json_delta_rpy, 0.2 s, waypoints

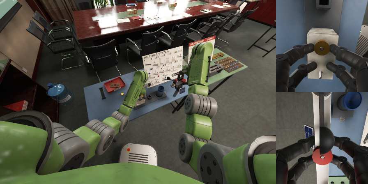R 596 -287 273, -1 0 -100, 86 51 -1, 16, tips 19 -15 145, 18 17 145, -18 17 145, -18 -16 145. L 525 30 117, 0 0 -100, -85 -53 0, 23, tips 18 19 147, 18 -20 147, -18 -16 146, -18 16 147. Base. Camera 106 6 807, 56 6 -83, 10 -99 0

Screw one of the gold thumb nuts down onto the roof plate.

{"right": {"position": {"x": 0.1, "y": 0.2, "z": 1.2}, "grip": 0.01, "thumb": {"thumb_x": 0.0, "thumb_y": 37.9, "thumb_z": -25.9}, "index": {"index_x": -1.0, "index_y": -53.2, "index_z": -46.0}, "middle": {"middle_x": -1.0, "middle_y": -51.9, "middle_z": -42.0}, "ring": {"ring_x": -1.0, "ring_y": 51.1, "ring_z": -45.0}}, "left": {"position": {"x": 0.0, "y": 0.1, "z": -0.1}, "rotation": {"roll": 0.0, "pitch": 0.1, "yaw": -0.7}, "grip": 0.04, "thumb": {"thumb_x": 0.0, "thumb_y": -15.3, "thumb_z": -6.0}, "index": {"index_x": 0.0, "index_y": 22.2, "index_z": -9.0}, "middle": {"middle_x": 0.0, "middle_y": 16.6, "middle_z": -7.7}, "ring": {"ring_x": 0.0, "ring_y": -17.8, "ring_z": -8.2}}}
